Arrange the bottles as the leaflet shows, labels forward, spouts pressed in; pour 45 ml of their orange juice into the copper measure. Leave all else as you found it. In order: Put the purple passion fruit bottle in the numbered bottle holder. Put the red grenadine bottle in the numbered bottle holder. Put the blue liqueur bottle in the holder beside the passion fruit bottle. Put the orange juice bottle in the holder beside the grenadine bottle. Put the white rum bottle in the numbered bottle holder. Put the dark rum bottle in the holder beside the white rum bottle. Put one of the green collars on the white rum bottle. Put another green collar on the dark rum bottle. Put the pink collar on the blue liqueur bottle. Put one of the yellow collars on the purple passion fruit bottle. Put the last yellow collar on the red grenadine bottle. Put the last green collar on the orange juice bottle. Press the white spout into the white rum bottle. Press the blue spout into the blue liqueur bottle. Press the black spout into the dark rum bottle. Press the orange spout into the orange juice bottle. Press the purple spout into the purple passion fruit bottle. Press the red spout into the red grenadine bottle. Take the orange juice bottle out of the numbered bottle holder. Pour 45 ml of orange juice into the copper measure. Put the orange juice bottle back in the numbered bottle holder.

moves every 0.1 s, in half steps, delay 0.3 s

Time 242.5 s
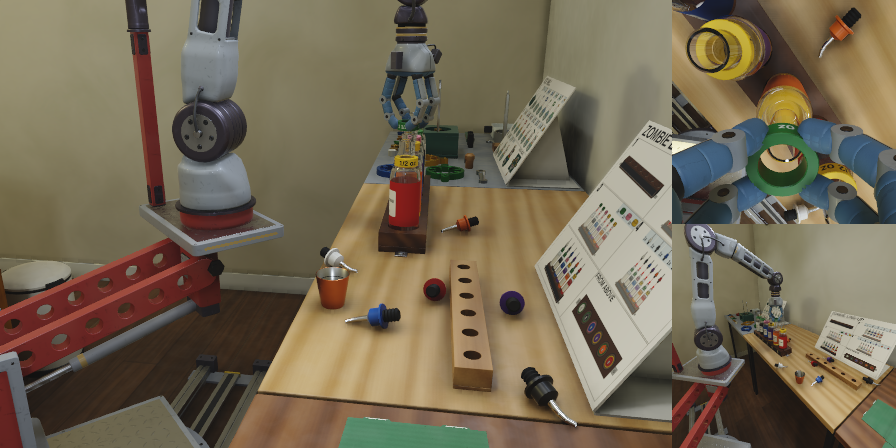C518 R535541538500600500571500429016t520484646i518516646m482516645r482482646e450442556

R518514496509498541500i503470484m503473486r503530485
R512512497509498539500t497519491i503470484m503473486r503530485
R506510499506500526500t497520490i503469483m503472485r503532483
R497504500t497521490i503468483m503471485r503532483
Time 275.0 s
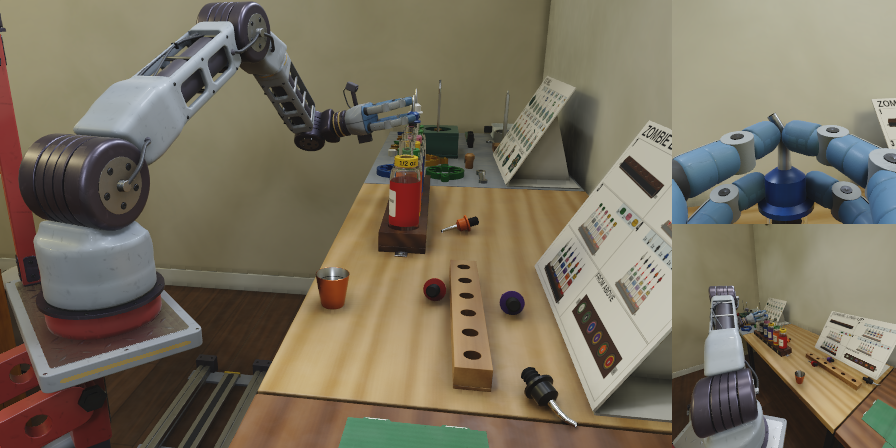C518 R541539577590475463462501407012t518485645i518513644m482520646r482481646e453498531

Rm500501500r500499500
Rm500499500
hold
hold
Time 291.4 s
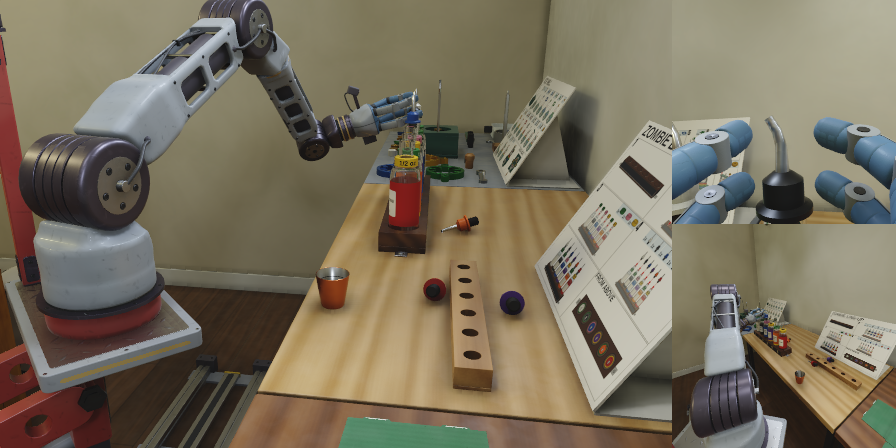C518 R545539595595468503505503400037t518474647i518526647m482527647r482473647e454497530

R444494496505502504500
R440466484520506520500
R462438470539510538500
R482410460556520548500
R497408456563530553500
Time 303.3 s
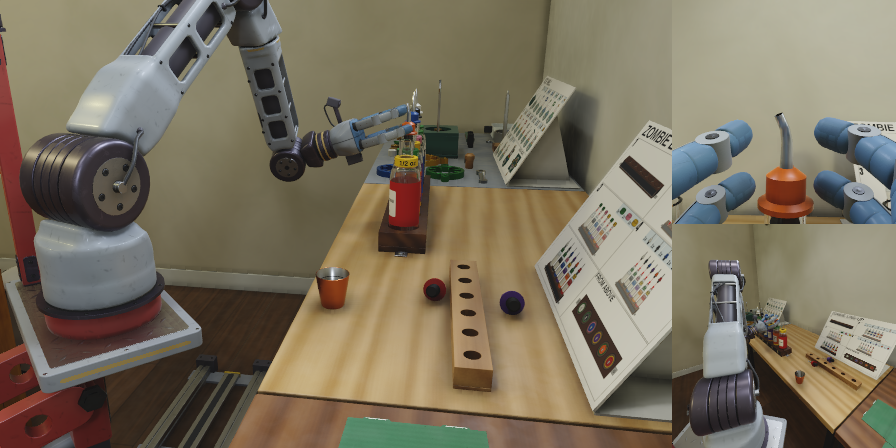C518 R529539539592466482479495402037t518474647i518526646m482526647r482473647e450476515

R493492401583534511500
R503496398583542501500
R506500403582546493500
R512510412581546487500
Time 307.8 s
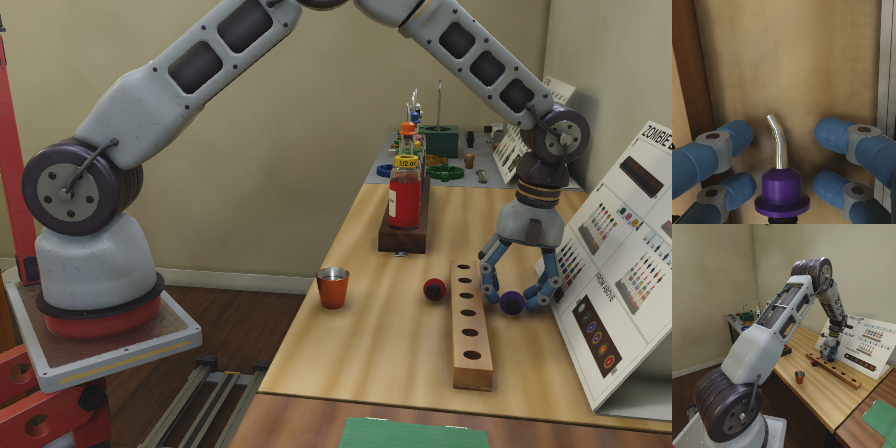C518 R565593451488599506596513477033t518476647i518525646m482525647r482475647e494479447

Rt500501500m500499500r500502500
Rt500504498i500496498m500494498r500507497
Rt500508496i500489495m500487495r500514494
Rt500512495i500483493m500480492r500520492
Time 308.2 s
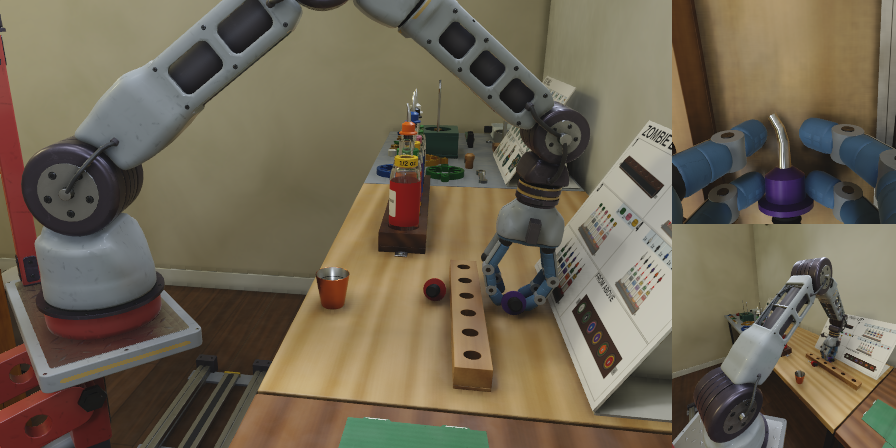C518 R565593451488599506596513477018t518484647i518517647m482520647r482481647e494479447

Rm500480492r500520492
Ri500493497m500480492r500519492
Rt500501500i500499500m500484494r500515494
Rt500494502i500509503m500494498r500505498
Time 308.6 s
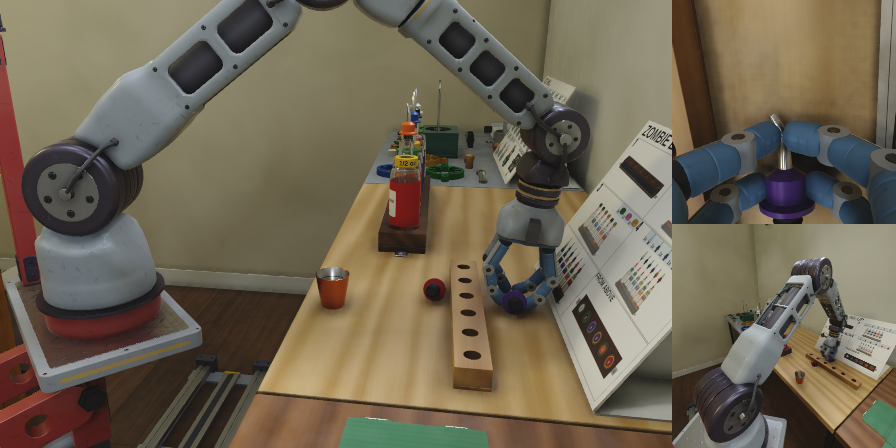C518 R565593451488599506596513477000t518493643i518505641m482519646r482483646e494479447

Ri500509504m500495499r500504499
Rt500497501i500505502m500492498r500507498
Rt500505498i500494497m500485494r500515494
Rt500509497i500487494m500479492r500520492
Rt500507497m500480492
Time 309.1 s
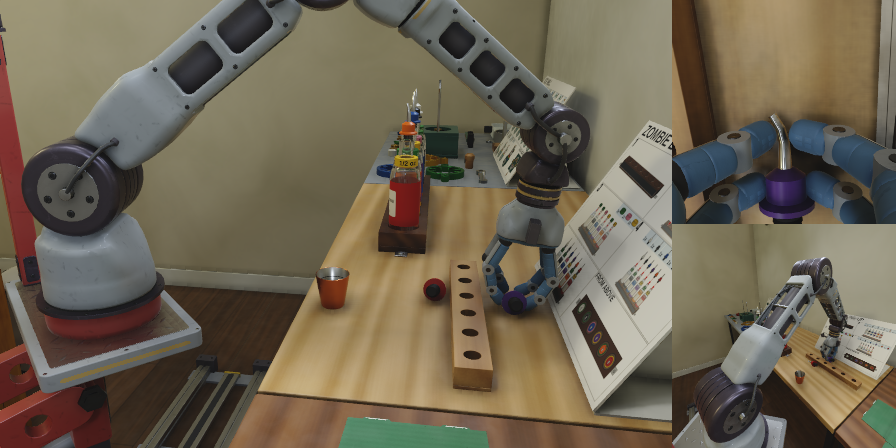C518 R565593451488599506596513477009t518488645i518513645m482520647r482482646e494479447

hold
R500482500500498500500t500496501i500504502m500490497r500509497
R502446501498494499500t500493503i500509504m500496499r500504499
R491416519492476497500
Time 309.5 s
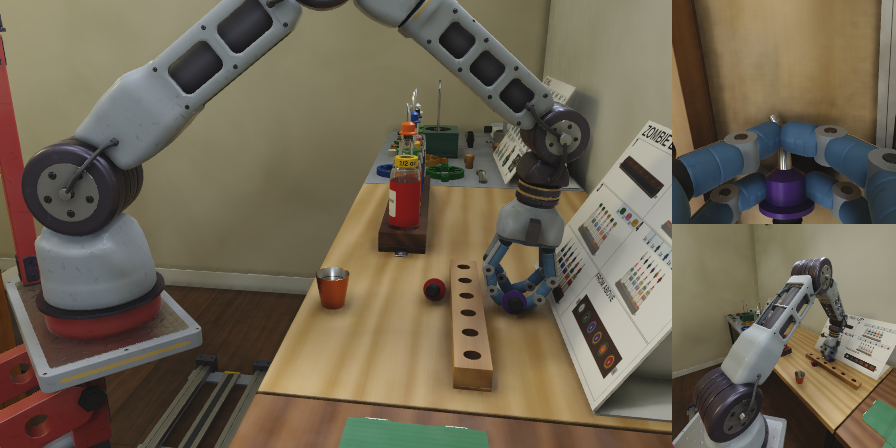C518 R565593451488599506596513477000t518493643i518505641m482519646r482483646e494479447

R470408545483446493500t500501500i500499500m500488496r500511496
R449410569473422493500t500509497i500489495m500481493r500519493
R439412580468408494500t500509496i500487494m500480492r500520492
R436416584464406501500i500492496m500480492
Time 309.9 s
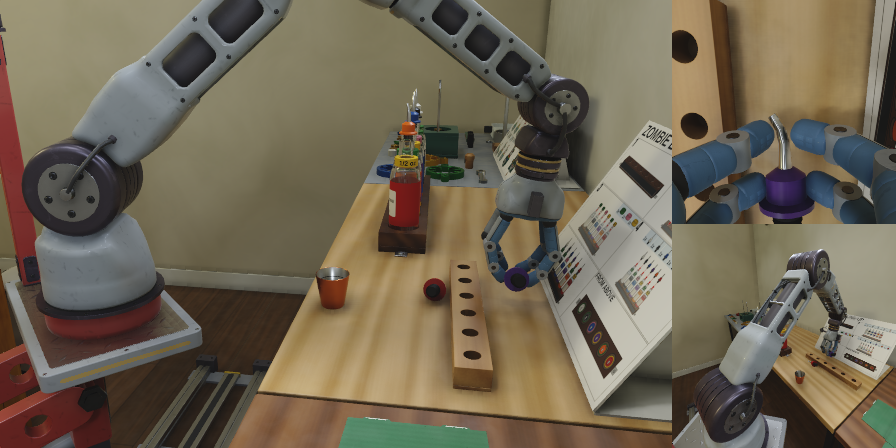C518 R563580455490600499599510494009t518487645i518512645m482520647r482482646e487471450

R433414585461406509500t500492503i500510505m500495500r500502501
R436418584458408514500i500510505m500494500r500503501
R437420583457410518500m500493500
R440428582456412523500r500506499
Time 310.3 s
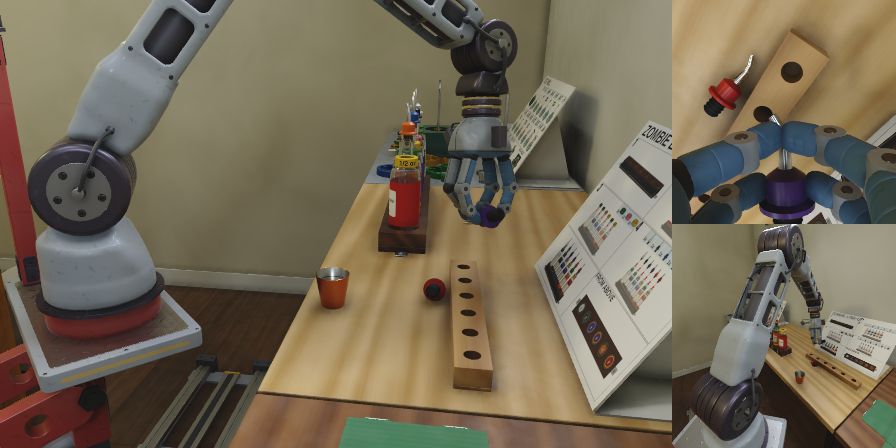C518 R550562470501596472584515553000t518491644i518506643m482519647r482482646e470459463

R440434582455412524500m500492498r500507498
R443442582453414523500m500492498r500508498
R445448582451416523500m500491497r500509497
R451458581446418523500
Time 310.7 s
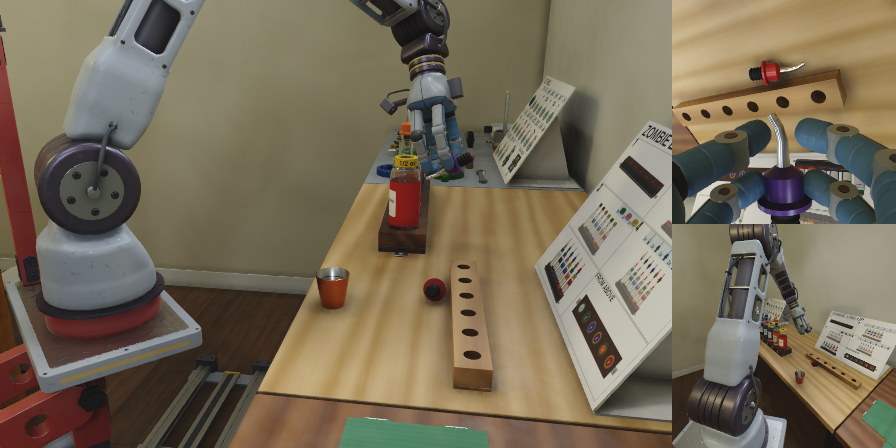C518 R538547486514585449534545583014t518485646i518515647m482519648r482481648e457454473

R452464579442420522500m500490497r500510497
R455472579439422520500m500489496r500511496
R458480578434426519500
R464484580430430518500m500488495r500512496
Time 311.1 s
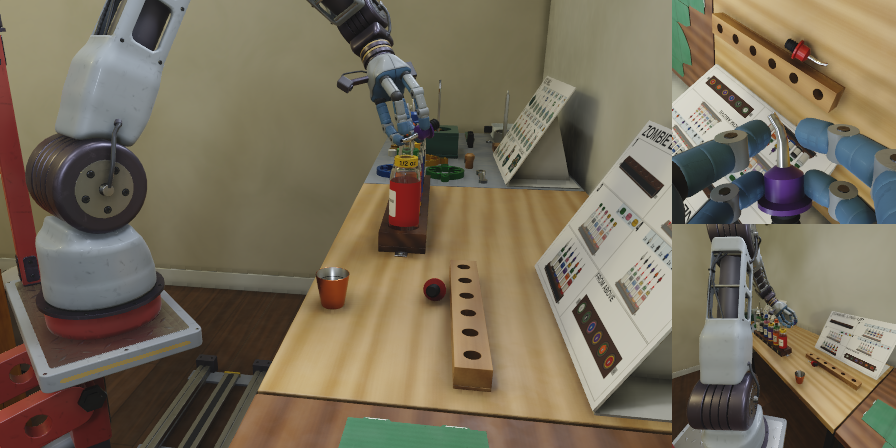C518 R528537502537566435480574564014t518485646i518515647m482518648r482481648e447453482

R471486580427434519500r500512496
R481488580425438517500m500487495r500513495
R490490582423440513500r500514495
R500494582421442509500m500486495
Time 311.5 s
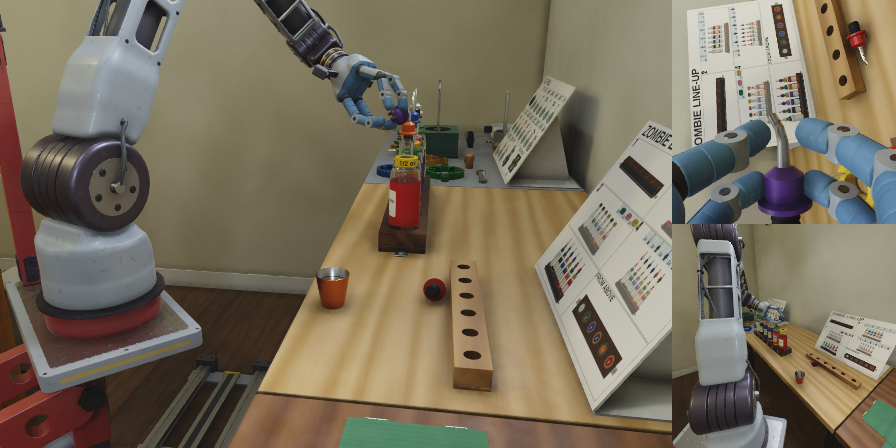C518 R522532518563541434450587505014t518485646i518515647m482518648r482481648e441455492

R509496583418446504500m500485494r500515495
R520498584414452499500
R528500587411456492500m500484494r500516494
R535504585410464484500
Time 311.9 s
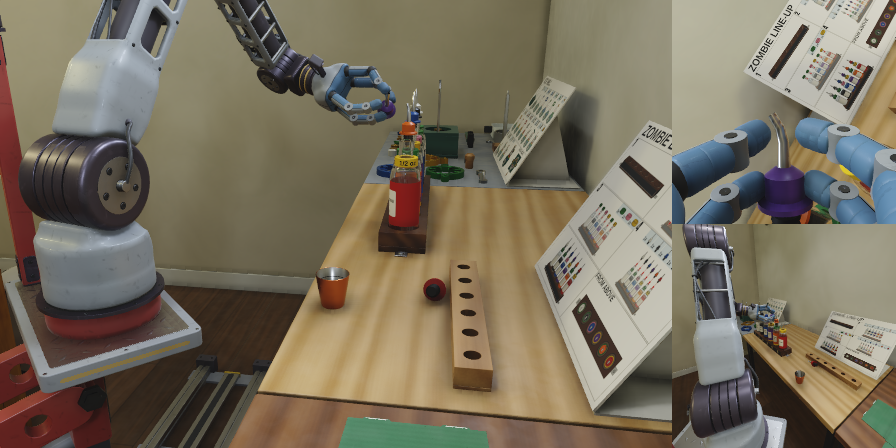C518 R522529535585513450455567441014t518485646i518515647m482518647r482482647e438460502

R538506580410474477500m500483494r500517494
R544510562428486477500m500483493
R551512532456494483500m500482493r500518493
R546510509480498490500
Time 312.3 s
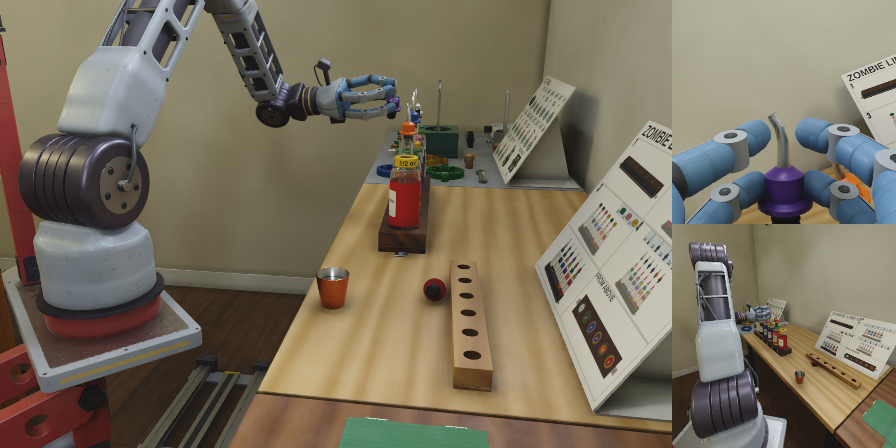C518 R528529553595480474478520404014t518485646i518515647m482518647r482482647e443470513

R526506499m500481493r500519493
Rr500520492
Rm500480492
R501500498r500521492
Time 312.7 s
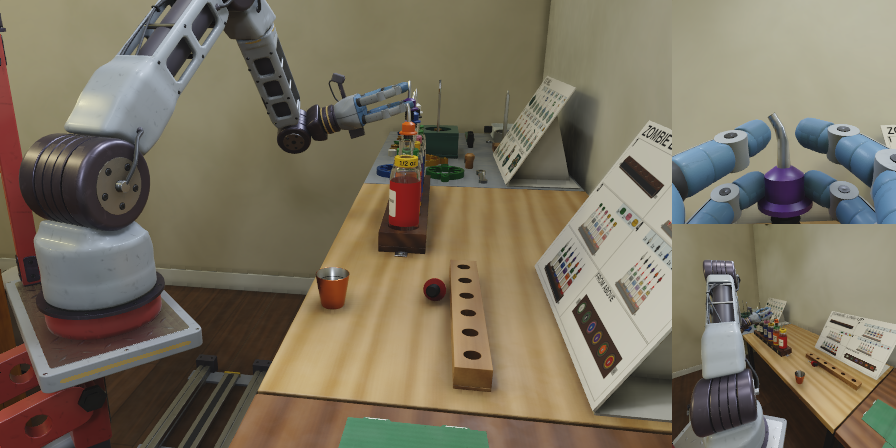C518 R536530558593468482481501402014t518485646i518515647m482518647r482482647e450477517

Rm500479491
Rr500522491
Rm500478491
R500506500
R500514500502498504500m500477491r500523490
R502524501501498506500
R500532500m500476490r500524490
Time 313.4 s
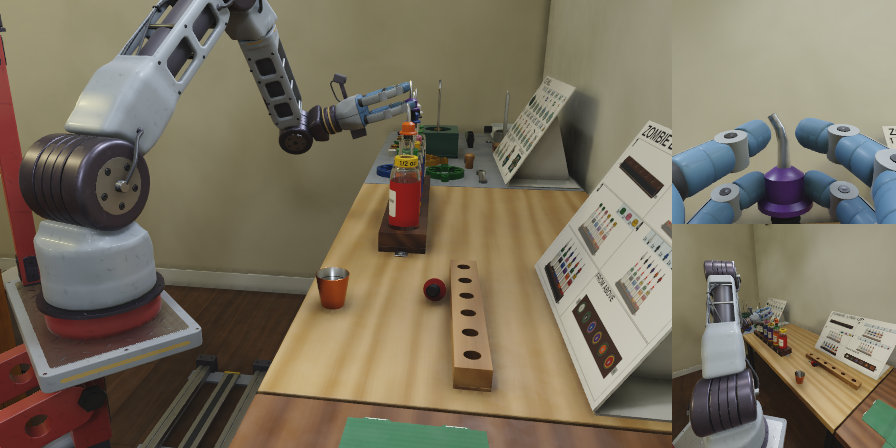C518 R536530558593468482481501402014t518485646i518515647m482518647r482482647e450477517

R502538501
R500536500m500475489r500525489
R500530500
R500526500m500474489
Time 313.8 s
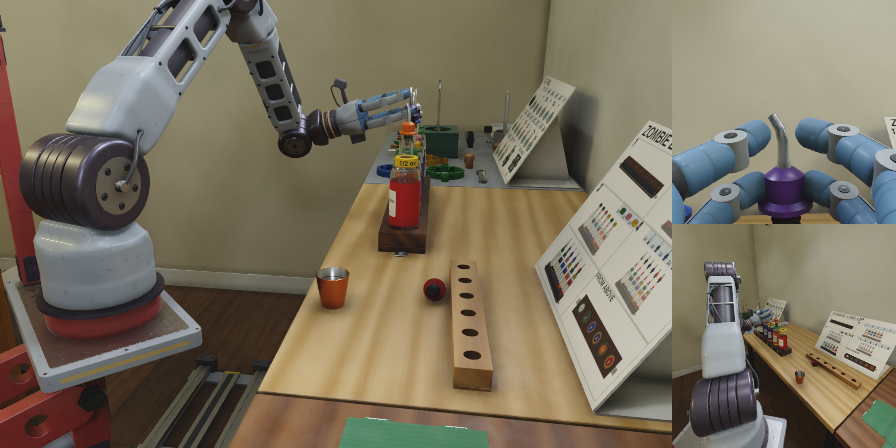C518 R536536558594470483482501402014t518485646i518515647m482518647r482482647e451480519

R500520500r500526489
Rm500473488r500526488
R500512500r500527488
R500502500m500472487
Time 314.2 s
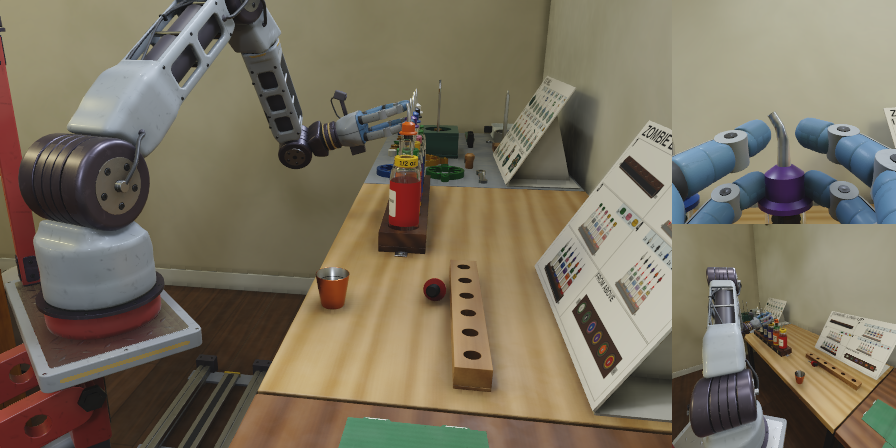C518 R536540558594469483482502402014t518485646i518515647m482518647r482482647e452483521

R500496500r500528487
R500492500m500471487
R500490500
Rm500471486r500529486
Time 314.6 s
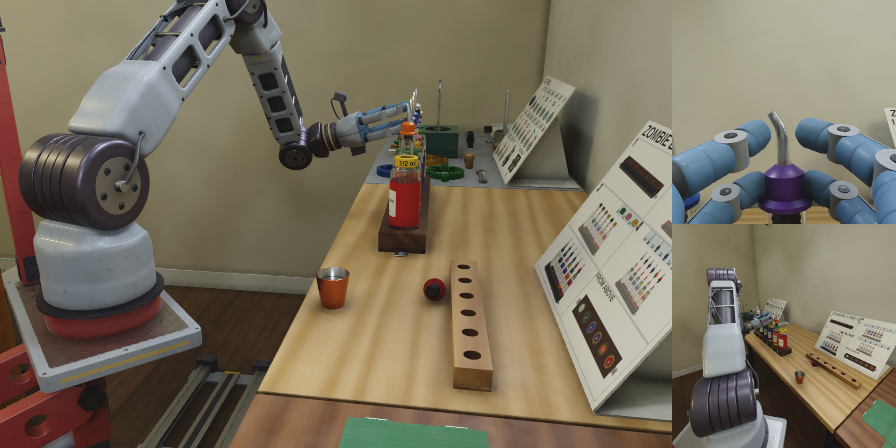C518 R536540558594470483482501402014t518485646i518515647m482518647r482482647e452482520

Rm500470486
Rr500530486
Rm500469485
Rr500530485
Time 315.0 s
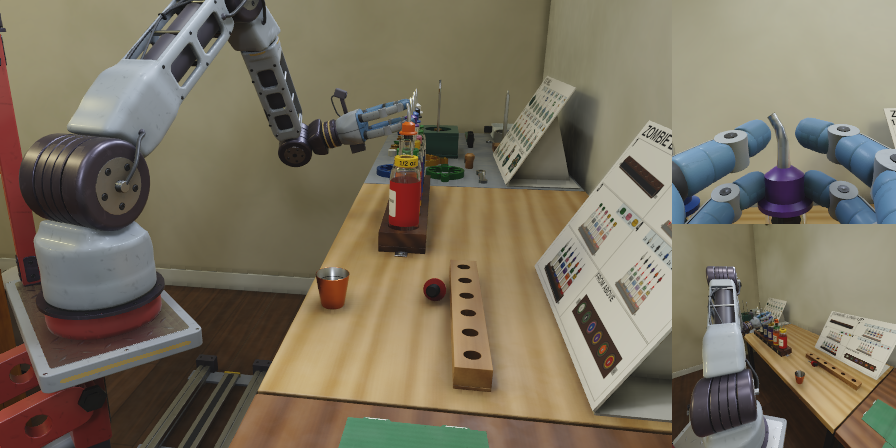C518 R536539558594470483482501402014t518485646i518515647m482518647r482482647e451481520

Rr500531485
R500500500m500468484
R500504500t500498500i500502500m500470485r500529485
Rt500494500i500506500m500474486r500525486
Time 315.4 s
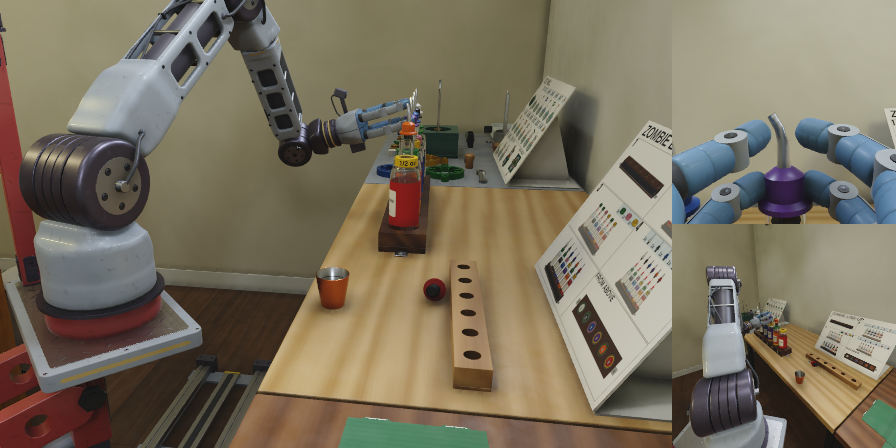C518 R536538558594471483482501402014t518485646i518515647m482518647r482482647e451481520

Rt500491500i500509500m500478487r500521487
Rt500491500i500509500m500482488r500518489
Rm500483489r500516490
Rm500484491r500515492
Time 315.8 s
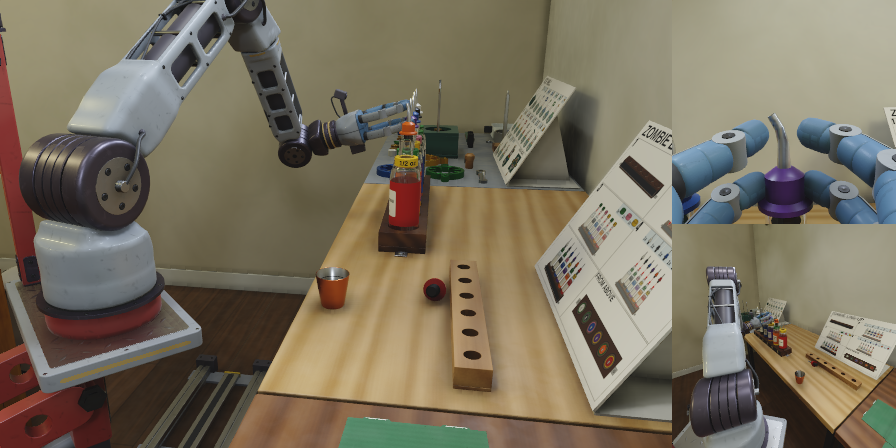C518 R536539558594471483482501402022t518481646i518518647m482518647r482482646e451481520

Rm500486493r500513494
Ri500501500m500487495r500512496
Rm500488496r500510497
Rm500490497r500509498
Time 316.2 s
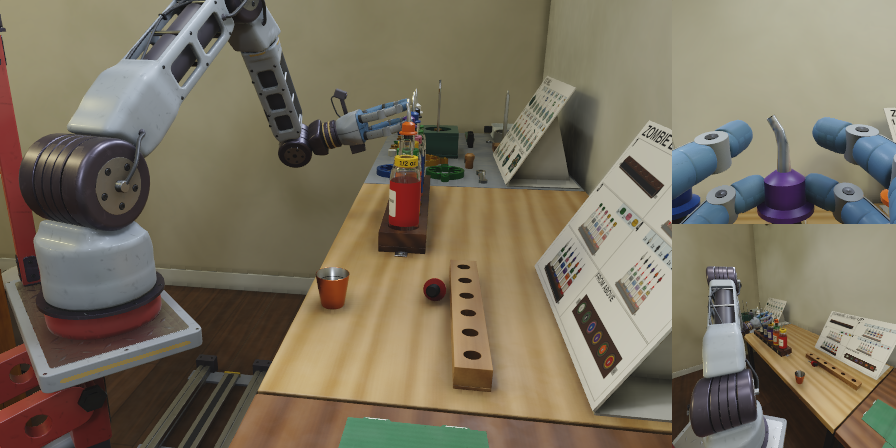C518 R536539558594470483482501402036t518474646i518526647m482518643r482482643e451481520

Rm500491498r500508499
Rm500492498r500506499
R483500503502500501500m500494499r500505500
R455500507m500495499r500503500
